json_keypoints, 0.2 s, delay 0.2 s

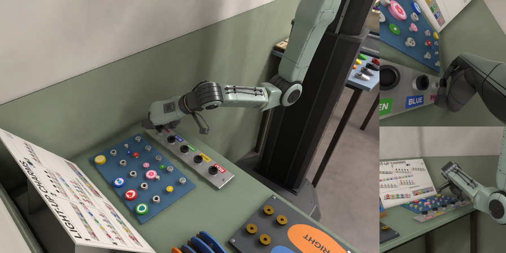R 505 -307 856, -20 -48 -85, 78 -61 16, 13, tips 22 34 128, 23 78 130, 8 53 80, -13 49 72. Camera 1038 282 1535, -58 -48 -65, -65 76 1
{"arm": {"points": [529.0, -249.2, 957.9, 491.9, -297.0, 853.0, 517.4, -316.7, 858.1], "thumb": [22.5, 33.7, 128.3], "index": [23.2, 78.2, 130.5], "middle": [8.1, 52.7, 80.4], "ring": [-13.2, 49.5, 71.9]}}

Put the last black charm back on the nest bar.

{"arm": {"points": [535.1, -253.9, 951.7, 492.1, -298.3, 847.8, 515.2, -316.5, 850.2], "thumb": [22.2, 35.1, 127.4], "index": [23.6, 75.1, 129.4], "middle": [8.1, 52.7, 80.3], "ring": [-13.2, 49.4, 72.1]}}
